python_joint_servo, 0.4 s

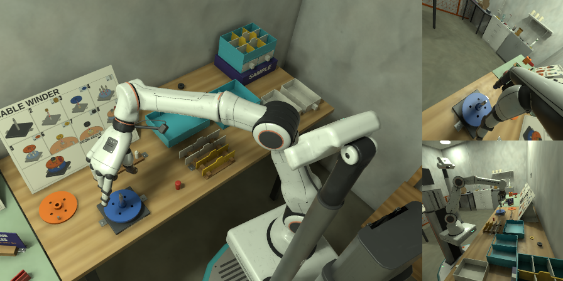R joints -40 20 85 14 88 -119, 395 471 914, -4 1 -100, -53 85 3, 84, tips 22 -6 176, 22 137 180, 9 62 105, -14 57 93, -30 55 85. Torso joints 334. Base. Camera -264 582 1913, 54 -35 -77, -47 -88 7
arm.servo_j([-0.700, 0.357, 1.483, 0.251, 1.542, -2.072])
arm.gripper.move(0.084)
arm.move_thumb(0.022, -0.006, 0.176)
arm.move_index(0.022, 0.137, 0.180)
arm.move_middle(0.009, 0.062, 0.105)
arm.move_ring(-0.014, 0.057, 0.093)
arm.move_little(-0.030, 0.055, 0.085)
torso.move(0.334)
base.move(0.000, 0.000, 0.000)

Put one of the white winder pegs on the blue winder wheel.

arm.servo_j([-0.582, 0.261, 1.602, 0.353, 1.419, -2.313])
arm.gripper.move(0.069)
arm.move_thumb(0.022, 0.003, 0.176)
arm.move_index(0.022, 0.122, 0.178)
arm.move_ring(-0.014, 0.058, 0.093)
arm.move_little(-0.031, 0.055, 0.085)
